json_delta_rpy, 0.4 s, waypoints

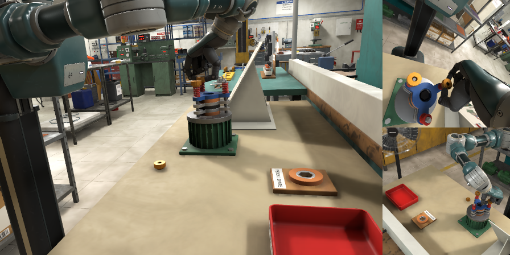R 472 -9 167, -1 1 -100, -85 52 1, 11, tips 18 29 106, 17 65 108, 6 44 64, -10 41 57, -21 40 52. Base. Camera 484 -772 264, -6 96 -28, 100 5 -7

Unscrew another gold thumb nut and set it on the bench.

{"arm": {"position": {"x": -3.7, "y": -0.3, "z": 0.4}, "rotation": {"roll": -0.4, "pitch": -0.3, "yaw": 51.1}, "grip": 0.00, "thumb": {"thumb_x": -0.2, "thumb_y": 6.0, "thumb_z": -2.0}, "index": {"index_x": 1.0, "index_y": -5.6, "index_z": -2.0}, "middle": {"middle_x": 0.0, "middle_y": 0.8, "middle_z": -1.0}, "ring": {"ring_x": -0.9, "ring_y": 1.5, "ring_z": -1.5}, "little": {"little_x": 0.3, "little_y": 0.3, "little_z": -0.7}}, "base": {"forward": 0.0, "left": 0.1, "turn_left": 0.0}}
